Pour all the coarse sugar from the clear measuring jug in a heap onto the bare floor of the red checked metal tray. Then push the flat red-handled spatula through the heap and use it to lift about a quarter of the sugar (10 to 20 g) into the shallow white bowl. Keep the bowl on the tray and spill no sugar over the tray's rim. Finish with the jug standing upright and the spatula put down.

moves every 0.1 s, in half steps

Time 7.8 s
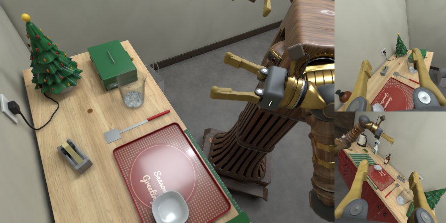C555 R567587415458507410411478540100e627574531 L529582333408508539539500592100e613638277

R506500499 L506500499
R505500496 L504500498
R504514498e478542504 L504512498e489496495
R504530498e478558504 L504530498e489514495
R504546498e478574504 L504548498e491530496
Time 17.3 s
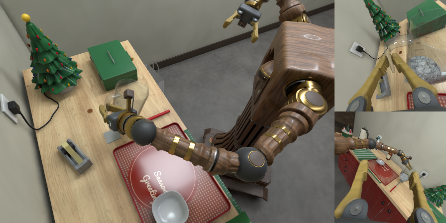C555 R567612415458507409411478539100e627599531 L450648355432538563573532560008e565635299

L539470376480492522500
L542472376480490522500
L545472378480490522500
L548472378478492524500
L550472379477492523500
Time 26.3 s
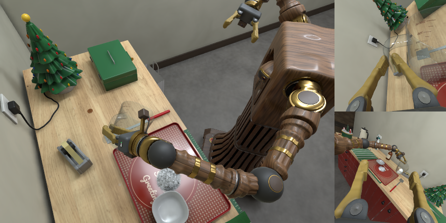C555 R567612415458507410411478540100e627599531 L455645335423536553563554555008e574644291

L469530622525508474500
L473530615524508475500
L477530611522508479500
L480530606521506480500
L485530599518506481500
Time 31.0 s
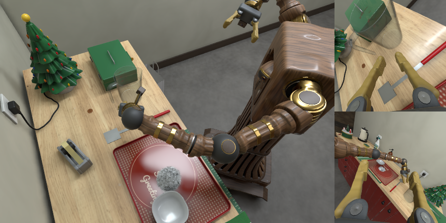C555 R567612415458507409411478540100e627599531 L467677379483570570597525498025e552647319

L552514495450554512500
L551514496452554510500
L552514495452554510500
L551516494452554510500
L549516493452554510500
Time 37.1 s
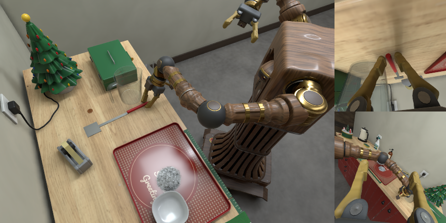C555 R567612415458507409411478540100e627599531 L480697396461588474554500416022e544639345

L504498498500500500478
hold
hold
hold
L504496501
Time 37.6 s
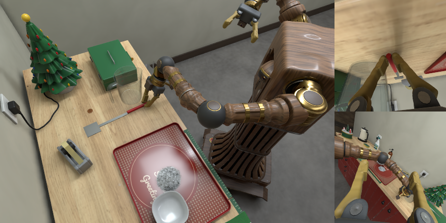C555 R567612415458507409411478540100e627599531 L480697396461588474554499416011e544639345

hold
hold
L514498500501500498500
L527498504503500495500
L549498510508500488500
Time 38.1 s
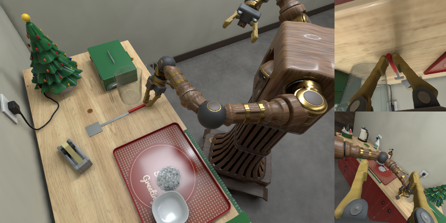C555 R567612415458507409411478540100e627599531 L482697397462589475554500416011e544639344

L572498519511500484500
L593500523515500479500
L605502527514500476500
L612502529515500474500
L612500529517500473500e500522500
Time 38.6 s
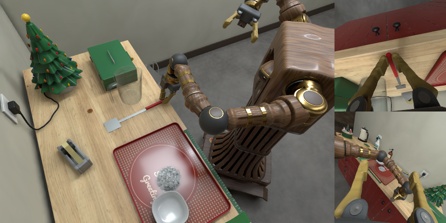C555 R567612415458507409411478540100e627599531 L503697402477596486554501416010e545639339

L613502530517500473500e500524500
L613502530517500473500e499526504
L608504526515500474500e501528503
L597504526514500476500
L571502517510500482500
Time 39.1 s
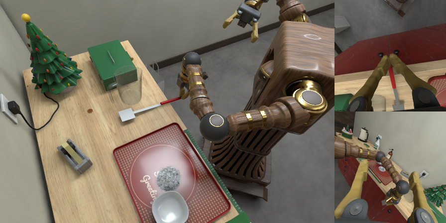C555 R567612415458507409411478540100e627599531 L524697408494600497554501416000e546643335

hold
hold
hold
R504500498 L504498498
L504498498500500500530
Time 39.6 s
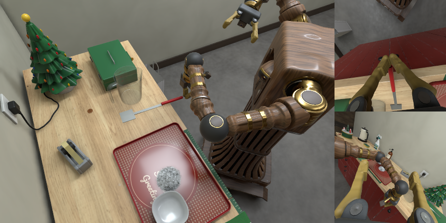C555 R567612415458507409411478540100e627599531 L529697409498600499554500416000e546644335

L503498499502500501500
L503500499505500503500
L502500501513502506500
L503500502519504511500
L501502503527506514500
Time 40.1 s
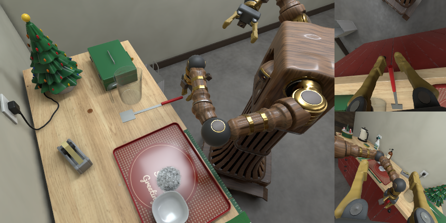C555 R567612415458507409411478540100e627600531 L528698410493599508552510415029e547645331

L499502504534506518500
L497502505538506519500
L497500505540506520500
L492502502541506521500
L486502500541506521500
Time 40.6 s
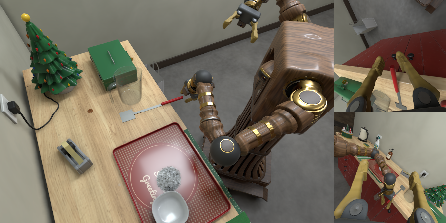C555 R567612415458507409411478540100e627600531 L526698411479591537544542421030e553649317

L478500497541506521500
L471500492540508520500
L465500488540508520500
L459500486540508520500e535532463
L457500485538506519500
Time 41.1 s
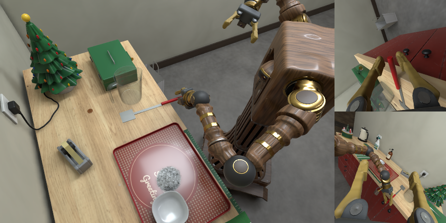C555 R567612415458507409411478540100e627600531 L519699409471573562532568434030e564654303

L461500485533504516500
L472498488525502513500
L483498493516502509500
L493498495508500506500
hold
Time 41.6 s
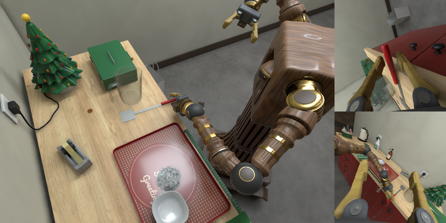C555 R567612415458507409411478540100e627600531 L512699407466558574524582447030e569656298

L504498501502500501500
hold
hold
L504498501500500500476
hold
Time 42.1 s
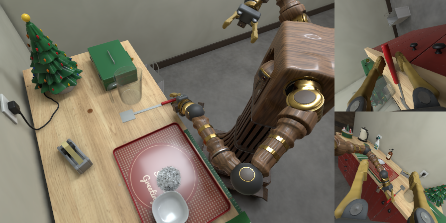C555 R567612415458507409411478540100e627600531 L512699407466557575524582448020e569656298

hold
hold
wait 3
L511500505500498500500
L519500511500494500500
L534500521500490500500
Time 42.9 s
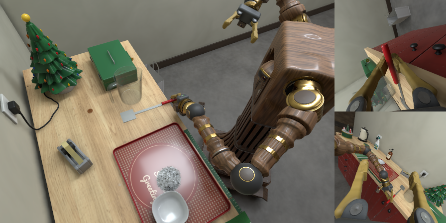C555 R566612415458507409411478540100e627600531 L513699407465557574524582448006e569657298

R506498499 L547500527500484500500
L548500529500484500500
L539498525500486500500
L526498515500492500500
L513498506500496500500
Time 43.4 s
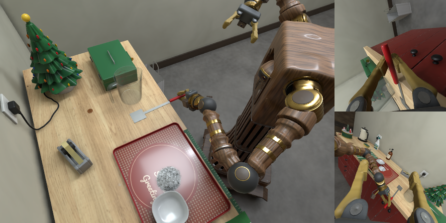C555 R567612416458507409411478540100e627600531 L521699413458557570530582451005e568662301

hold
hold
L504500501500500500516
hold
hold
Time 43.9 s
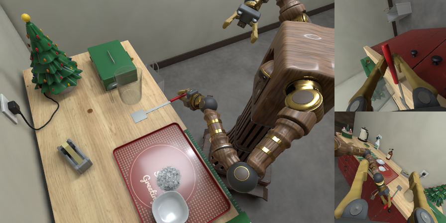C555 R567612416458507409411478540100e627600531 L521699413457557570530582451019e568663301

hold
hold
L499498494
L488498489
L473498479
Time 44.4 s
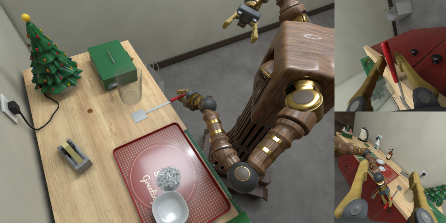C555 R567612416458507409411478540100e627600531 L520699412457557570530582451022e568662301

L457500470
L457498468
L465496473
L481498485
hold
